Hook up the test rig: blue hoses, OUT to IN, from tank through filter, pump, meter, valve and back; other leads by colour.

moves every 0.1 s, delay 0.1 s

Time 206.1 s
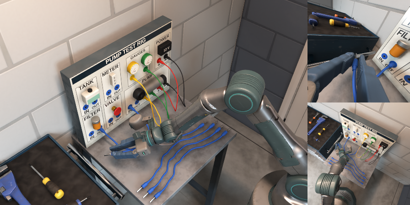C545 R457771453408538492491498600013e572673434

R493499509492506488500
R495500507494506488500
R497502507498510487500
R497503507501514487500
R497503508504518488500
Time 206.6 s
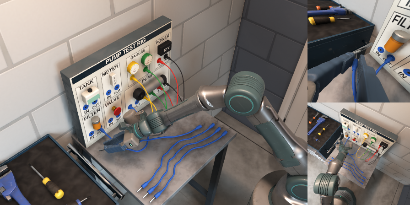C545 R451772459418558499507511599013e571673431

R498503509506521490500
R498503509507523491500
R498503509509524493500
R499503508510523497500
R499501508511521502500
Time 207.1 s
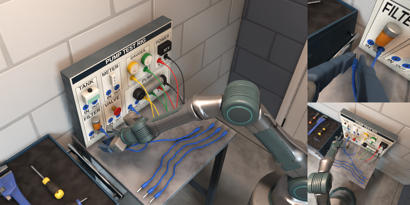C545 R449774464437569535545497589013e566675422

R499500507511516507500
R498499506512512510500
R498498506512510514500
R496497506511508516500
R492498509509506516500
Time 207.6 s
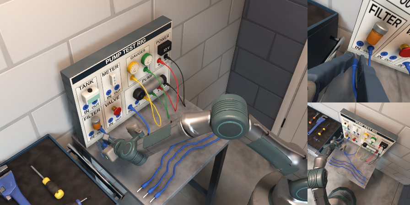C545 R447774468443550565570489570013e558682416

R489499512507504513500
R491499511504502508500
R495497508502501503500
R499497503
hold
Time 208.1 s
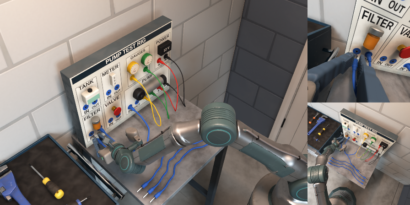C545 R442774473440532573576496565013e552690416

hold
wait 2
R501498501
R500497502499499500500
R499497503
R499498503
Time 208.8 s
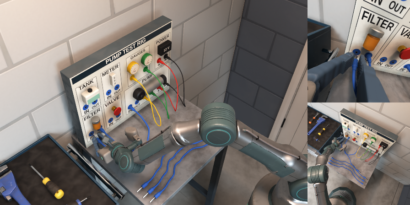C545 R442774473439532573576496565013e552690416

R498499503
R498498504
R498498504
R498498504
R497498504
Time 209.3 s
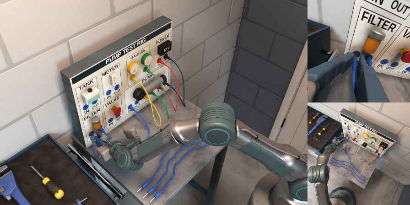C545 R440774475439533572575496565013e551691417

R497498504
R498498504
R497498504500500500500
R496498506
R502499500
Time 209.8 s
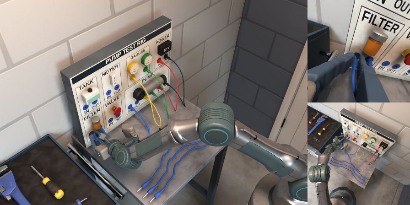C545 R438774477439533572575495566012e550692419

R503498499
hold
hold
hold
hold
R502496500504501503500
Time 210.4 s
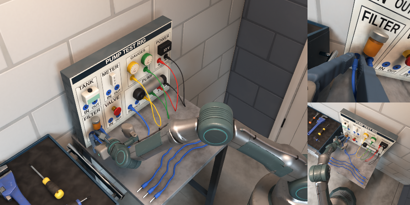C545 R438774477439533572575496566013e550692419

R502495500508500506500
R501494501510500509500
R501493501511500509500
R500493502511500509500
R499494502510500509500
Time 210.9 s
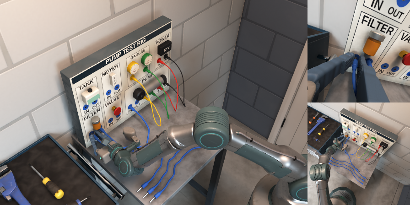C545 R438773477435514575575495566013e548696418

R497495504
R495496506501500502500
R494497507499500500500
R493497509
R491497510
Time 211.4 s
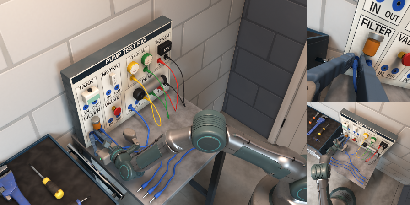C545 R438772477435507575575495566012e545700418

R490496511
R490496511
R489496512
R489496512
R490496512
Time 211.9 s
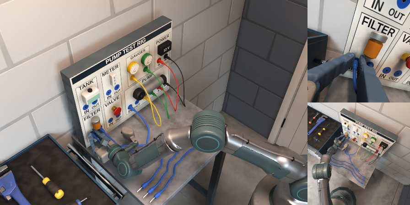C545 R435773480434508575575495566011e545702420

R490496511
hold
hold
R497497504500500501500
R503498499500500500510
R505499498500500500507
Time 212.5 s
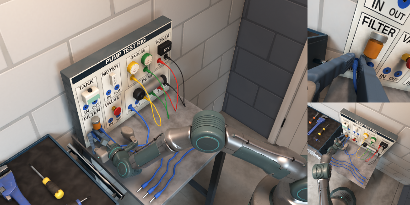C545 R435773480434508575575494566011e545701420

R506498498
R507496495
R509495492
R515494486
R523491479499501500503
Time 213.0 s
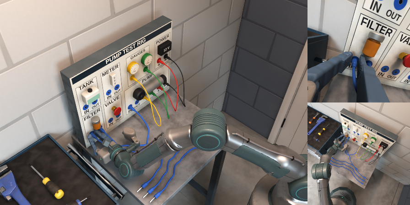C545 R438772478434508575575494566019e546699419

R530487471497501498500
R536485464496501497512
R541488460495501496500
R544493457495501495508
R545495456496501495500
